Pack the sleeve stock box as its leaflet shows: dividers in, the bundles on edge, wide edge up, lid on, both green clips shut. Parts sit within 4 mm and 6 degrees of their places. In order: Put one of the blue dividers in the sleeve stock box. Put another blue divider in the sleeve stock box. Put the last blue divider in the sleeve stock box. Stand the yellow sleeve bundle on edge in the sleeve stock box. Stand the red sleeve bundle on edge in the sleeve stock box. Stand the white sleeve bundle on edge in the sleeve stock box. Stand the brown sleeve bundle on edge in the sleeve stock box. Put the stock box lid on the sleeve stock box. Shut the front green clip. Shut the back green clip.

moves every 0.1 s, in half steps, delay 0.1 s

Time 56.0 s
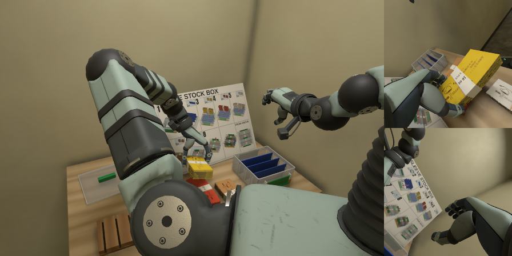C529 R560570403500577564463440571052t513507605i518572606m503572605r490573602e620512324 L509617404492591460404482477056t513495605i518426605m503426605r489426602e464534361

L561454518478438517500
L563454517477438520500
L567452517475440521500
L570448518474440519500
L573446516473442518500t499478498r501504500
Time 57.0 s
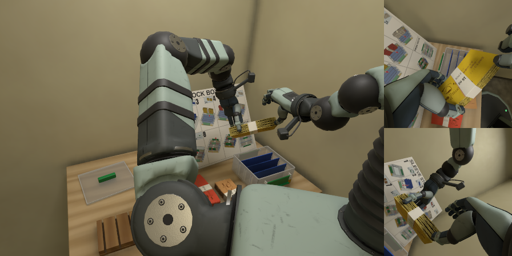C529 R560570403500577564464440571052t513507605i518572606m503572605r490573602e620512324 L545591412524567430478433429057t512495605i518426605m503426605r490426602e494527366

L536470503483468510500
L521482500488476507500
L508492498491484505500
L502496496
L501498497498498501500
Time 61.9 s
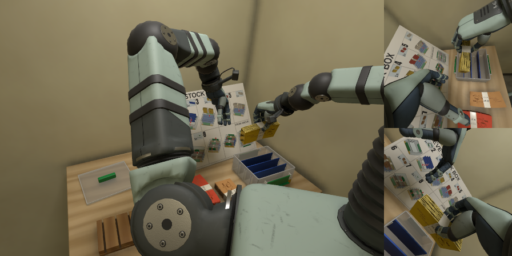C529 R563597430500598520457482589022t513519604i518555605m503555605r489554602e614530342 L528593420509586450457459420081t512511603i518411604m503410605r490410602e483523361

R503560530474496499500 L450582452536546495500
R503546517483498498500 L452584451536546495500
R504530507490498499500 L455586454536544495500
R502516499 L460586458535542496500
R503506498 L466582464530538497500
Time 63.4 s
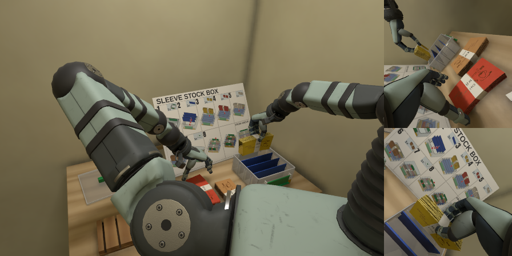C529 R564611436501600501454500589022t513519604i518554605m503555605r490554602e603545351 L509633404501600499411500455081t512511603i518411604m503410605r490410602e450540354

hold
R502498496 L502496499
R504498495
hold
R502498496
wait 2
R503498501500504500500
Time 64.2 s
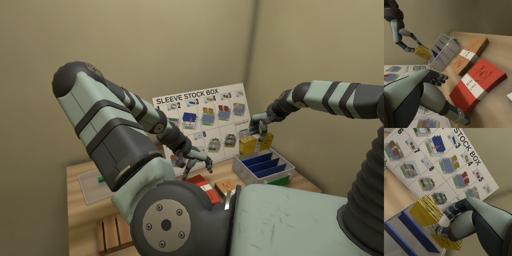C529 R564611436501600501454500589022t513519604i518554605m503555605r490554602e604545351 L509633405501600499411500455081t512511603i518411604m503410605r490410602e450540354

R505502504501506502500
R504518502
R502534499
R502548496
R501556497
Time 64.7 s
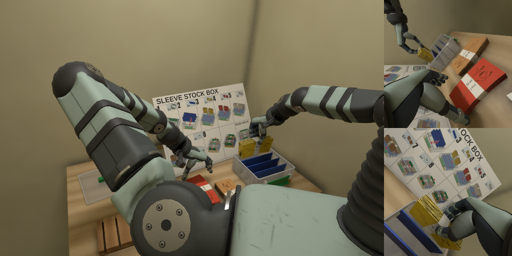C529 R564618437500600501456499590022t513519604i518554605m503555605r490554602e603549352 L509633405501600499411500455081t512511603i518411604m503410605r490410602e450540354

R501548497500500500500t500512497m500498500
R501534497
R502520496
R502510496
hold
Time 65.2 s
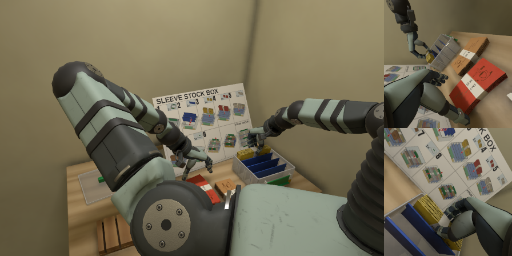C529 R564626437500600501456499590022t513519604i518554605m503555605r490554602e603554353 L509633405501600499411500455081t512511603i518411604m503410605r490410602e450540354

hold
hold
Rt500506499i500497499m500499500r500498499 L503518498501502502500t500492501i500503501m500503500r500504500
R501500497t500500501i500499500m500499500r500499500 L503536498t500491501i500505501m500505500r500505500e507526521
R501500497t500499500i500501500m500501500r500501500 L503548498t500492501r500505500
R501498497 L502546499t500494500i500505500m500505500r500505500
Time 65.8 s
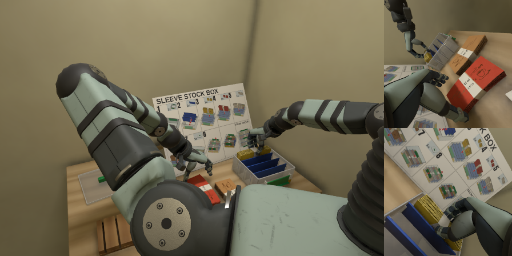C529 R564627437500600501456499590024t513518605i518555605m503555606r490554602e603554353 L509638405500600500410500456076t512503604i518415605m503414605r490414602e451543357

Rt500500499i500502500m500502500r500502500 L501534497t500494500i500505500m500505500r500505500
R502492496m500502500r500502500 L501520497t500495500i500505500m500505500r500505500
R502482496t500495500i500505500m500505500r500505500 L501508497t500494500i500505500m500505500r500505500
R502470496t500493500i500509500m500510500r500511500 Lt500493500i500505500m500505500r500505500
R501454497t500490500i500512500m500512500r500512500 Lt500493500i500505500m500505500r500505500
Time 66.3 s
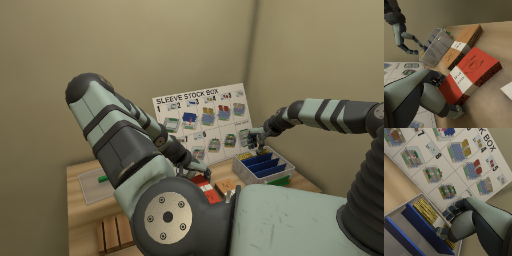C529 R564624437500600501456499590031t513515604i518559605m503559605r490558603e603552353 L509645405500600500410500456061t512496604i518422605m503421605r490422602e452546359

R500438496498504501500t500491500i500511500m500511500r500512500 Lt500499500i500499500m500505500r500505500
R504426491485520511500t500495500 Lt500496500i500502500m500501500r500504500
R509422483471540521500 Lt501487500i500506501m500502500r500501500
R513428479463552528500 Lt501478498i499511500m500504499r500502500
R513438474459556530500 Lt501477497i499512500m500505499
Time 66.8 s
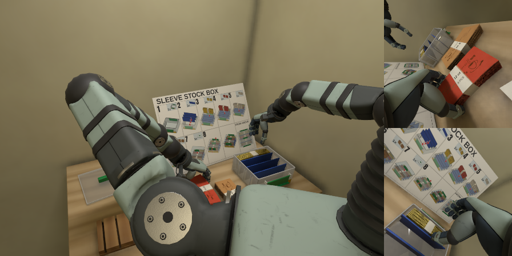C529 R565610435492599492469506595052t513506604i518571605m503571606r490572603e602546351 L509645405500600500410500456059t513495604i518423605m503424605r490425602e452547359

R513446470458556531500e493500499 L503488498m500506499r500503500
R513452467459556530500e491502500 L503472498502500499500i500513500
R513458465459554530500 L507446501508500493500
R509462463459554530500 L515424503514502488500t500479498m501506500
R506466462459552530500 L534410511523502480500
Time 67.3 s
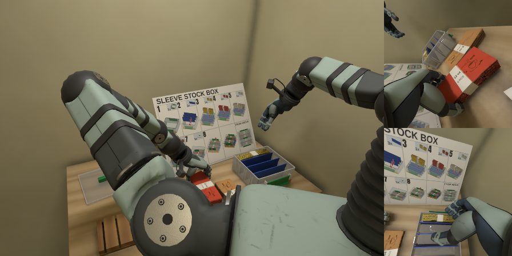C529 R566595427451582470515541590053t513506604i518571605m503572606r490572603e602543350 L510638405503600503410504456056t513493604i518423605m503424605r489425602e449543354

R504472463461552529500 L553404521532502475500
R499482466465546527500 L566408527536502475500
R494490469469540522500 L571410529537504477500
R491498475476530518500 L574414529535504480500
R488502479483522514500 L571418529532504484500e517496518
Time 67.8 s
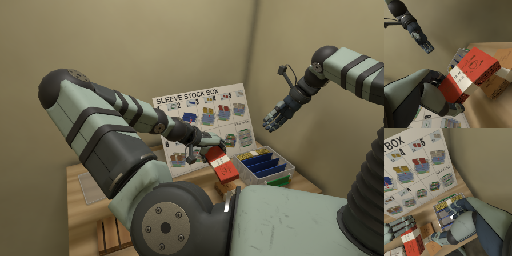C529 R564589420424559475533570564053t513506604i518571605m503572606r490572603e607542349 L524616411522594528413532463056t513493605i518424605m503424605r489425602e446542350

R489504485489514509500 L565424525528504489500
R492504491493506504500 L556432521526502492500
R494502494497502502500 L543446515520502495500
L531458510516502496500
L519474505512500498500
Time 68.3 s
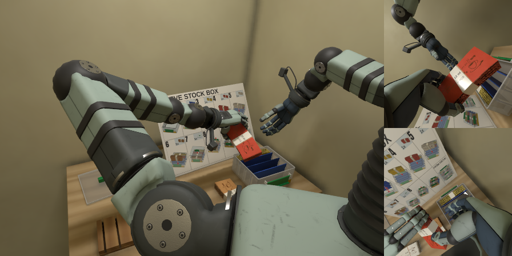C529 R561589418417551478534578552053t513506604i518571605m503572606r490572603e610544350 L540597419532581549416548475056t513493605i518424605m503424605r489425602e452538354

R502500495 L510486501508500498500
hold
hold
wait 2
Lt499479497m500506500
L502500496
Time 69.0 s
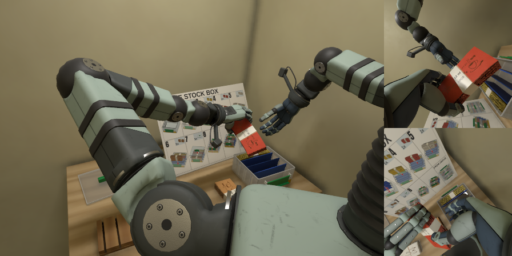C529 R561589418417551478534578552053t513506604i518571605m503572606r490572603e610544350 L542595420533578552417551478056t513493605i518424605m503424605r489425602e452538355

hold
hold
hold
R502494496502506503500t500504500i500497500m500496500r500497500
R498490497504510507500t500506500i500495500m500495500r500496500
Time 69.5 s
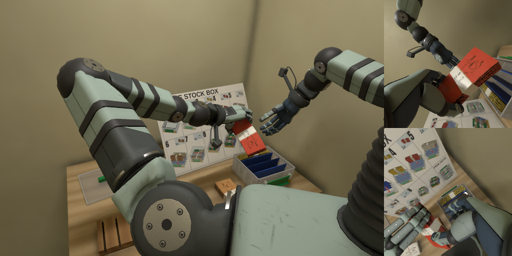C529 R561589418416550480534578552052t513507604i518571605m503571606r490572603e612544350 L542595420534578552417551478056t511493605i518424605m503424605r489425602e452538355

R487498494504508507500m500495500r500496499
R476508490t499505500i500495500m500495500r500495499
R473512490t499504500i500495500m500494500r500495500
R479508491t500504500i500495500m500494500r500495500
R490504494t500504500i500495500m500494500r500495500
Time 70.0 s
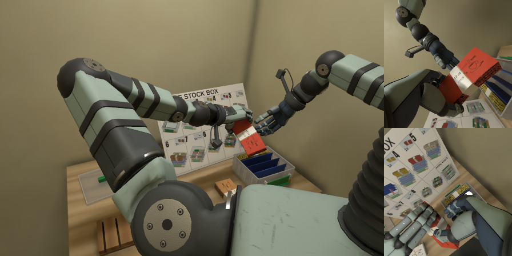C529 R557590417414548484534578553037t512513604i518564605m503563606r490565602e615547350 L542595420533578552417550478056t511493605i518424605m503424605r489425602e452538355

Rt500504500i500495500m500494500r500495500 Lt502479497r501504500
Rt500504500i500495500m500494500r500495500
Rt500504500i500495500m500494500r500495500
Rt500504500i500495500m500494500r500495500
Rt500504500i500495500m500500499r500495500
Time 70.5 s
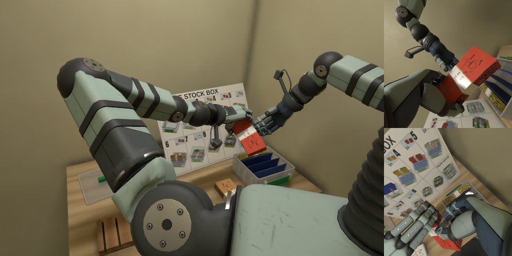C529 R556591417414548484534578552023t513520604i518556605m503555606r490557602e615547350 L542595420534578552417551478056t512493605i518424605m503424605r490425602e452538355

Rt500505500i500495500m500501499r500495500
Rt500505500i500494500r500495500
Rt500505500i500494500r500495500
Rt500505500i500494500r500495500
Rt500505500i500494500r500495500
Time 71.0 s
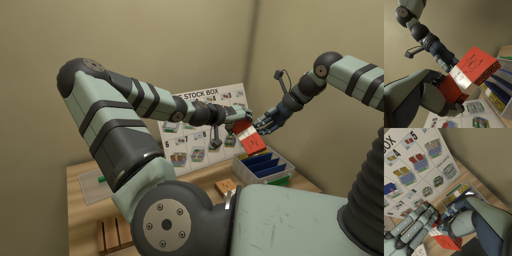C529 R556591417414548484534578553013t513526605i518547606m503556605r490549602e615547350 L542595420534578552417551478056t513493605i518424605m503424605r490425602e452538355

Rt500505500i500494500r500495500
Rt500505500r500495500
Rt500505500r500496500
Rt500505500 Lt500482498i500510500m500505500r500503500
Ri500499500 Lt500493500i500504500m500502500r500501500
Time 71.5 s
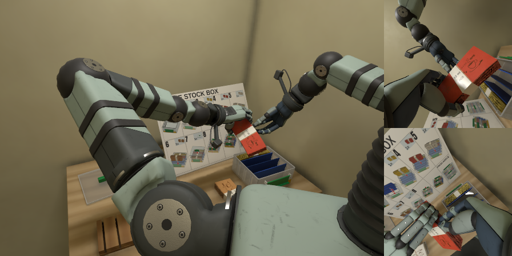C529 R556591417414548484534578553004t513532605i518541605m503556605r490542602e615547350 L542595420534578552417551478056t513493605i518424605m503424605r490425602e452538355

Rt500505498i499496498m500498499 L500496496t500501500i500499500m500499500r500499500
Rt501508496i499493497m500497499
Rt501512495m500495499 L500496496i500499500m500499500r500499500
L500496496t500499500i500499500m500499500r500499500
Rt501498501i500501500m500501501 L500494496t500501500i500498500m500497500r500497500
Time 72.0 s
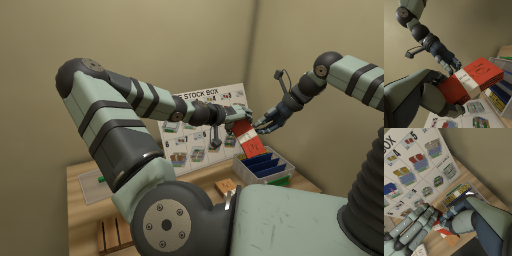C529 R556591417414548484534578553000t511536603i518541605m503552604r490542602e615547350 L542594419533578552417550478061t513496604i518422605m503422605r490423602e452538354

Rt501500501m500499501 L497486490t500507500i500494500m500494500r500494500
Rt501501501m500497501 L495476482t500513499i500490499m500491500r500492500
Rt501503500i500499500m500495500 L488460470t500513499m500491500r500491500
R502500495502500499500m500495500 L478450462501502502500t500509499
R503500498508492493500m500495500 L466466457494520510500r500495500
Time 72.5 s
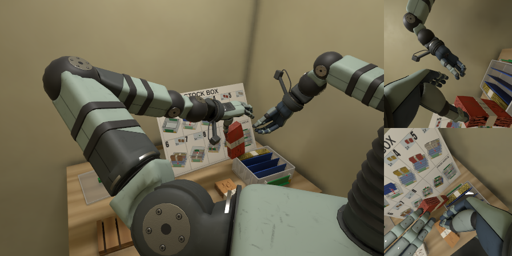C529 R556591417414549484534578553000t512536605i518544606m503548605r490542602e615547350 L539587414534578552416550478081t512510603i518411604m503412606r490413602e447536348

R505502502514482488500m500495500 L455498457485540522500
R507506508523468480500m500499500 L447536463482552529500
R511512515534456474500t501506498i499496498m500500499 L446564466483558530500
R514516517539450471500 L448580465485558529500
R518516515538448469500 L451582461485558529500
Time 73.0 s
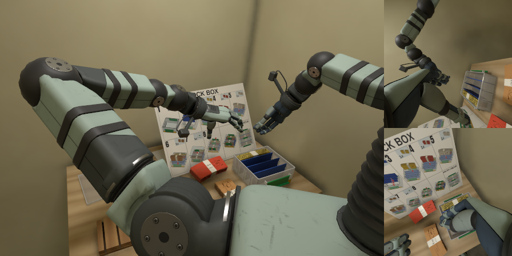C529 R558594420432568473527557578000t511537604i518543605m503545605r490542602e610544350 L525597404532591527405529513081t513511603i518411604m503411606r490410602e445536345

R517518513538448469500i500496499 L451580454488558527500
R517518513540448468500 L450578448490558527500
R517522513538448469500m500499500 L449574442491558526500
R517524513538448469500 L448572437494560526500e556480537
R517526513537448472500 L451566434495558524500
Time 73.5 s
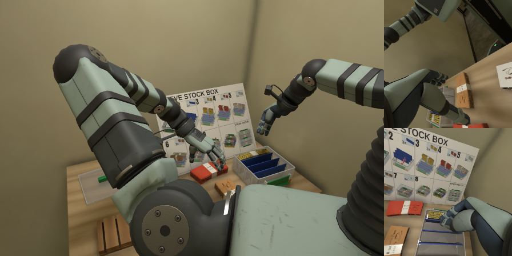C529 R564600424469592476496524597000t511537604i518543606m503545605r490542602e609541349 L511618391518598506420511559081t513511603i518411604m503411606r490410602e457531353

R516528512535450473500 L454560432497556523500
R514528508532456475500 L459550436499552519500
R510528506527460478500 L465540442500548516500
R508524502522468483500 L474532455500538512500
R504522500516476488500 L484526468499530510500
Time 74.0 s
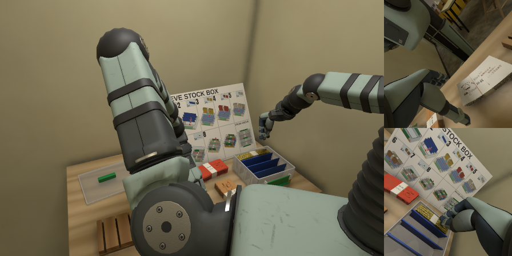C529 R567607428495600493464504593000t511537604i518543606m503545605r490542602e612541348 L501630376505600500450502586081t513511603i518411604m503411606r490410602e470526359

R503516498511486491500t501504499 L492516482499520507500
R501510497506492494500 L498510492500510504500
R501504497503496498500 L500504496501504502500
hold
Ri500497499
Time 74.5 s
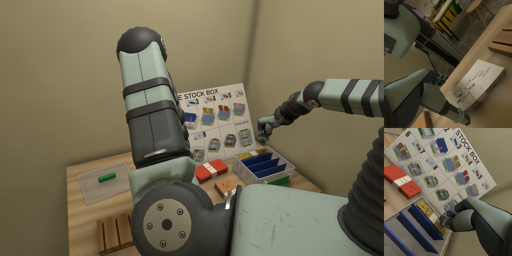C529 R568610428501600500454500589000t511537604i518543606m503545605r490542602e613541348 L499633373501600500461500592081t513511603i518411604m503411606r490410602e478525362

hold
hold
Ri499497499
hold
hold
hold
hold
hold
hold
hold
hold
hold
hold
hold
hold
hold
hold
hold
Rt501503499
hold
hold
hold
Ri500497499
hold
hold
Rt501504498
hold
hold
hold
hold
hold
hold
hold
hold
hold
hold
Ri499497499
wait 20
L502498503500486500500t500494501i499504501m500501500r500501500
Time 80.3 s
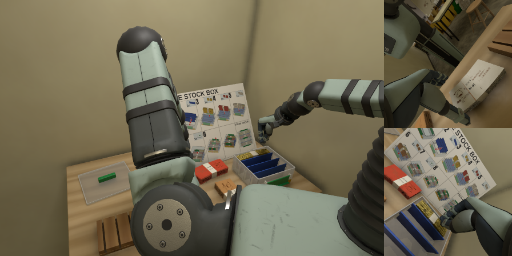C529 R568610428501600500455500589000t511537604i518543606m503545605r490542602e614541348 L499633373501600500461500592081t513511603i518411604m503411606r490410602e478525362

L502498508500468500500i499506501m500504500r500505500
L505494520499448498500
L506492531498434497500i500502500m500504499r500504500
L507492540498428497500m500503500
L508490542499426498500
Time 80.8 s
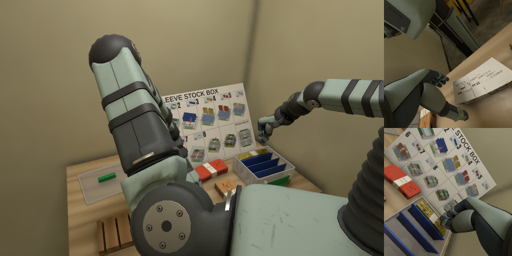C529 R568610428501600500455500589000t511537604i518543606m503545605r490542602e614541348 L500632380502600499424502565076t513504604i517417605m503416605r490415602e462530357

L511490544501426497500e429534469
Ri500497499 L513490543501426497500e438532468
L512490541499426498500e449530471
L512490541499426498500
L514490540499426498500
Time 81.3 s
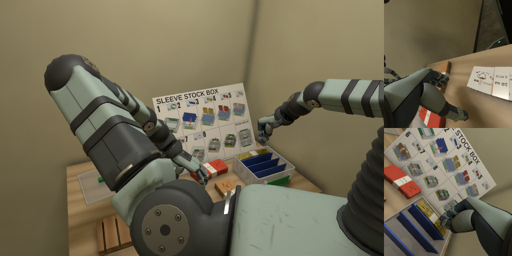C529 R568610428501600500455500589000t511537604i518543606m503545605r490542602e614541348 L503630392504600500400504504075t513505604i517417605m503417605r490416602e448537349

L513490539501428497500
L514490536499428498500
L514490536499426498500
L515492535500426500500
L517492534500426500500
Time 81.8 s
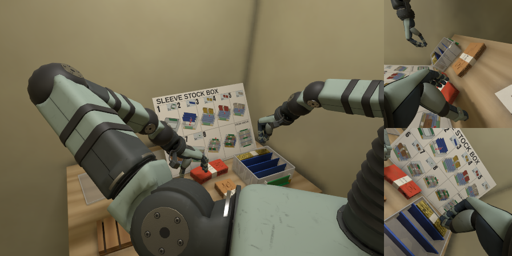C529 R568610428501600500455500589000t511537604i518543606m503545605r490542602e614541348 L506629402504600501419504441075t513505604i517417605m503417605r490416602e445538347

L518494531500428500500
L517494530500428500500e549480537
L516496528499426498500
L516496528499424498500
L518498527500426500500
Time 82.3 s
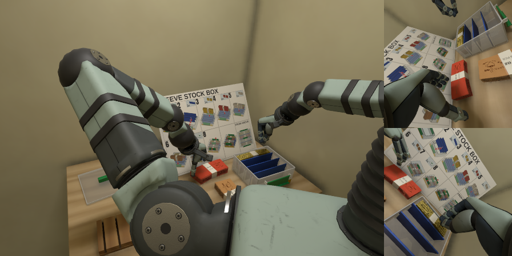C529 R568610428501600500455500589000t511537604i518543606m503545605r490542602e614542348 L510628410503600502472502404075t513505604i517417605m503417605r490416602e459532356

L519500526498428501500
L517504522497428499500
L515506519497430499500
L512510514500436500500
L510514510500444500500
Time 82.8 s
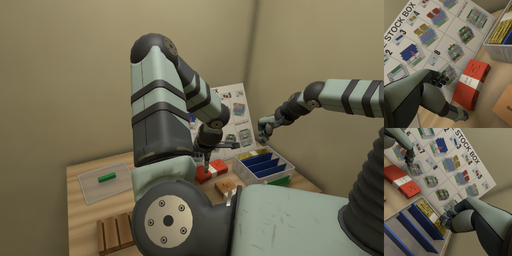C529 R568610428501600500455500589000t511537604i518543606m503545605r490542602e613542348 L514630416501600501533501406075t513505604i517417605m503417605r490416602e488529367

L506516506498456501500
L504514502497468499500
L502510499500480500500
Rt502504499 L499508498500490500500
Ri499497499
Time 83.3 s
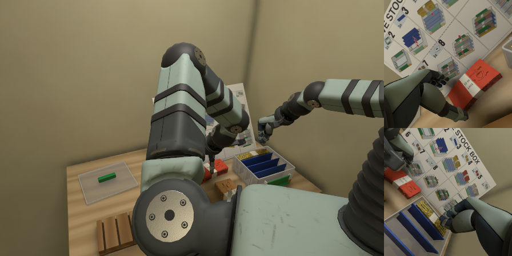C529 R568610428501600500455500589000t511537604i518543606m503545605r490542602e613541348 L515633418500600500556500417075t513505604i517417605m503417605r490416602e498533370

hold
L501498497
hold
L501500497
L496512498
Rt501504499 L492526498500502500500
L492536498
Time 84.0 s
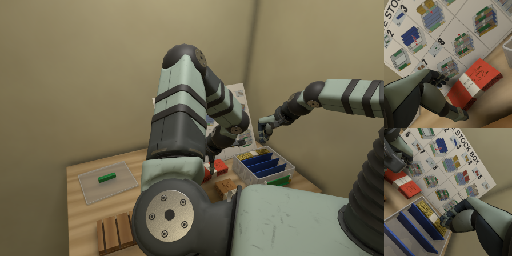C529 R568610428501600500455500589000t511537604i518543606m503545605r490542602e614541348 L514635418500600500556500417075t513505604i517417605m503417605r490416602e497535371

Ri500497499 L496538498500502500500
L501534497
L502528499
L501520497
L499512498
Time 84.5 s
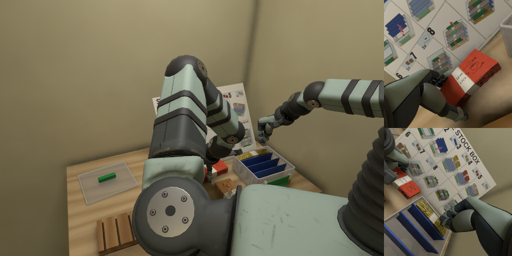C529 R568610428501600500455500589000t511537604i518543606m503545605r490542602e614541348 L514644418500600499555499417075t513505604i517417605m503417605r490416602e499540373

L499506498
Lm500499500
Li500498500
hold
hold
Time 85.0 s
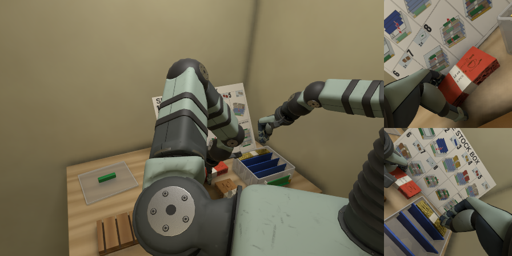C529 R568610428501600500455500589000t511537604i518543606m503545605r490542602e614542348 L514645417500600500555500417075t513505604i517417606m503416605r490416602e499541374

hold
Rt501500500i500500499m500502501r500503501 Lt500495501i500502500m500503500r500503500
Rt501488501i501514502m500508500r499511501 Lt500494501i500504500m500504500r500505500
Rt502479501i501525501m500523501r499525501 Lt500494500m500504500
Rt501473500i500525500m500525500r500527500 Li500504500m500505500r500505500
Rt500478499i499515498r501519499 Lt500497500i500503500m500505500r500505500
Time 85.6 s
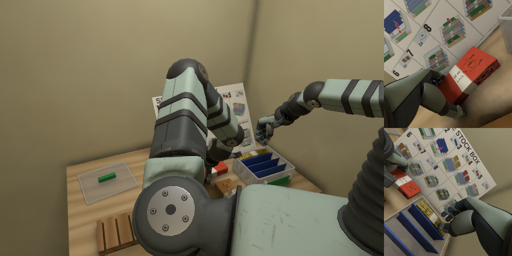C529 R568610428501600500455500589023t513524605i519560607m503559606r489558604e613541348 L513646418500600500555499417066t513499605i517421606m503420605r490420602e499541374

Ri499509498 Lt500496500i500503500m500505500r500505500
Ri499504499r500503499 Lt500495500i500504500m500505500r500505500
Rt500498500 Lt500501500m500505500r500505500
Lt500494500i500502500m500501499r500503500
Lt500485500i500506501m500502500
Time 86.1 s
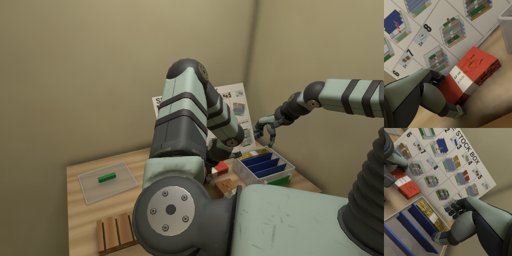C529 R568610428501600500455500589053t512506604i518572605m503572605r489572602e614541348 L513645418500600500555499417060t513498605i517425606m503426605r490428602e499541374

Lt501477498i500508500m500503499
Li500509500m500505499r500503500
Li500511500m500507499
Lt500481498i500512500m500508499r500504500
hold
Lr500504500
R500496496497506502500
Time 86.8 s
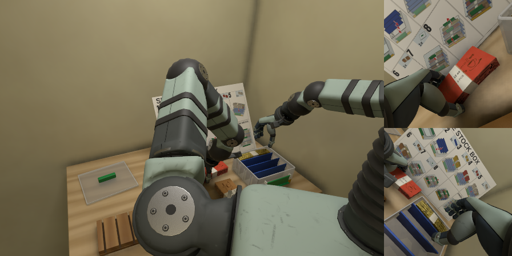C529 R568610428501600500455500589053t512506604i518572605m503572605r489572602e614541348 L513645418500600499555499417056t513494605i517425606m503426605r490427602e499541374

R500494496491518508500
R500488491481532515500 L501492497e494502501
R499482487473546522500 L501480497
R496472481468556525500 L499460498503508501500
R494468478465558524500 L502440499506524503500
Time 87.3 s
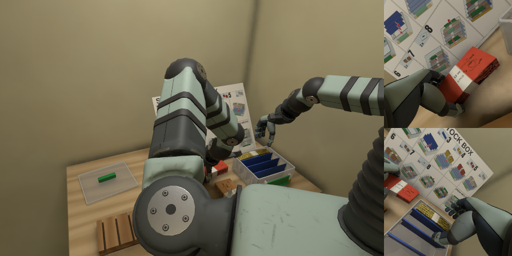C529 R567608426486598487479510597053t512506604i518572605m503572605r489572602e612541349 L513643418500600500555500416056t513494605i517425606m503426605r490427602e497539373

R493464476465556524500 L503428498510540506500
R493464476464556525500 L505424497512554509500
R492462474462556526500 L508428498514562508500
R491462473460554527500 L514434497517566509500t499481498m501507500
R490460474460552527500 L519440496518566508500e416480461
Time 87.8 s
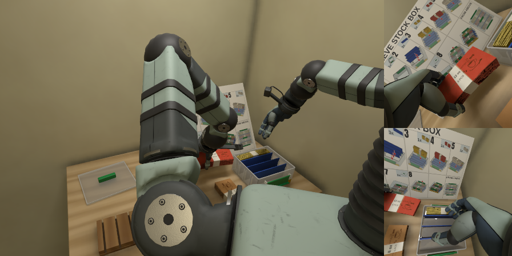C529 R564599421457586473518538591053t512506604i518572605m503572605r489572602e609540348 L514627418497600509521509403056t513494605i517425606m503426605r490427602e488527365

R490462474460550527500 L524444493520566507500
R487468473464546525500 L528446493522566506500
R486474476467540523500 L532448491523564503500
R488482479472532520500 L536448491524564502500
R487492482478524515500 L539450492528564500500
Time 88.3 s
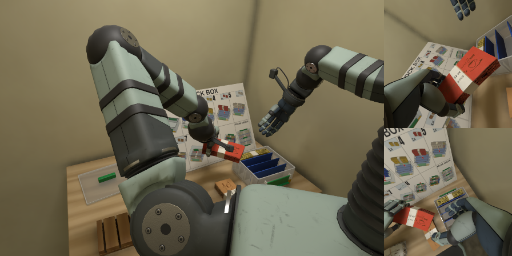C529 R559590415426563474538570560053t512506604i518572605m503572605r489572602e607540349 L521613417503596527464527411056t513494605i517425606m504426605r490427602e465525355

R490498487485518511500 L541450491529564498500
R492500491492510507500 L542454490528560496500
R498502492497504502500e503496498 L541458491526556497500
Re501496497 L536466491523550496500
L527472491520540495500
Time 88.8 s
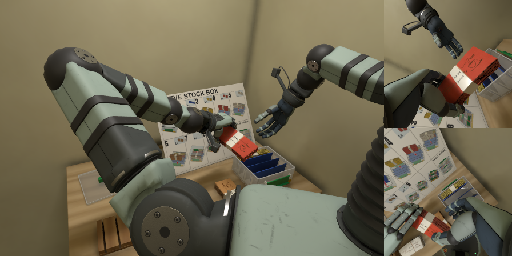C529 R556589413418553478540580545053t512506604i518572605m503572605r489572602e609541349 L533600416527586543424547455056t513494605i517425606m504426605r490427602e450535350

L519482494516530496500
L511488496511522499500
L507494496506514499500
hold
hold
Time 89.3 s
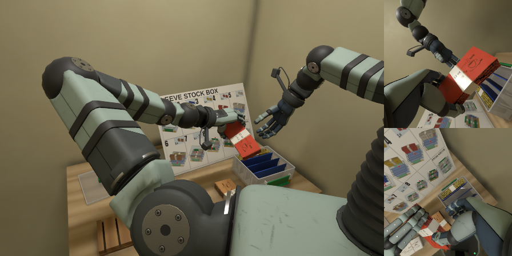C529 R556589413418553478540580545053t512506604i518572605m503572605r489572602e609541349 L537596415539580545418552477056t513494605i517425606m504426605r490427602e448537350

hold
R487504494501496502500t500504500i500496500m500496500r500497500
R474510491499490503500t500506500i500495500m500495500r500495500
R467516487i500495500m500495500r500495500
R466518485500496500500t500505500i500495500m500495500r500495500
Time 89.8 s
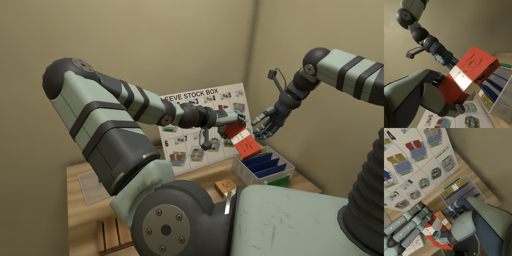C529 R552591412419552474537580547044t512511604i518567605m503568605r489568602e606542349 L537596415539580545418553477056t513494605i517425606m504426605r490427602e448538350

R476516486t500504500i500495500m500495500r500495500
R485512490t500504500i500495500m500495500r500495500
R494504494t500504500i500495500m500495500r500495500
Rt500504500i500495500m500495500r500495500
Rt500504500i500495500m500494500r500495500
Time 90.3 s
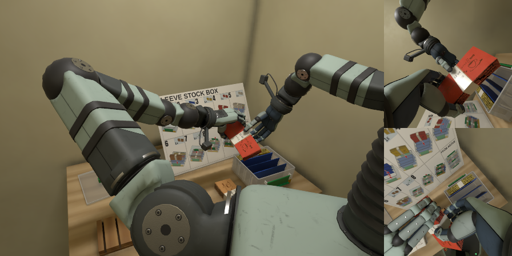C529 R548594410419552474537580547031t512517604i518560605m503560605r489561602e606543350 L537596415539580545418553477056t513494605i517425606m504426605r490427602e448537350

Rt500504500i500495500m500494500r500495500
Rt500504500i500495500m500494500r500495500
Rt500499500i500495500m500497500r500495500
Rt500503499i500499499m500499499r500494500
Rt501509498i500497499m500499499
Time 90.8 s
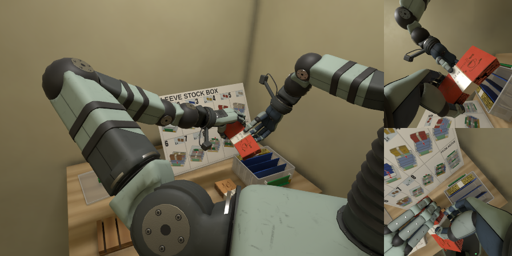C529 R548594410419552474537580547025t513518605i518555606m503555606r489554602e606543350 L537596415539580545418553477056t513494604i517425606m504426605r490427602e448537350

Rt501514497i500496498m500498498r500498499
Rm500498499r500497499
Ri500495499m500497499 Lt500485499i500508500m500505499
Rr501497499 Lt500495500i500503500m500502500r500501500
L501496497t500501500i500499500m500499500r500499500
hold
L500494496i500499500m500499500r500499500
Lt499500500i500499500m500499500r500499500
